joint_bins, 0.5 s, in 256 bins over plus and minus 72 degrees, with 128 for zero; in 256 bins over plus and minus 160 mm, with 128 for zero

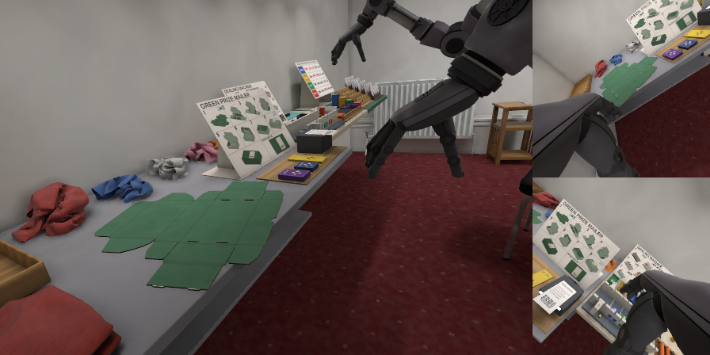R joints 30 27 97 27 -89 3, 593 -424 1120, 0 0 -100, 100 0 0, 96, tips 15 -12 123, 26 105 124, 5 106 125, -16 106 122, -40 102 103. L joints -46 66 126 10 -39 58, 337 414 968, 0 0 -100, -100 0 0, 96, tips 15 12 123, 26 -105 124, 5 -106 125, -16 -106 122, -40 -102 103. Torso joints 578. Base. Camera 346 915 1150, 42 -83 -36, -90 -42 -11

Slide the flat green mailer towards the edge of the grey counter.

128 128 128 128 128 128 255 128 128 128 128 128 128 128 128 128 128 128 128 128 128 128 129 126 128 129 127 126 255 128 128 128 128 128 128 128 128 128 128 128 128 128 128 128 128 157 242 131
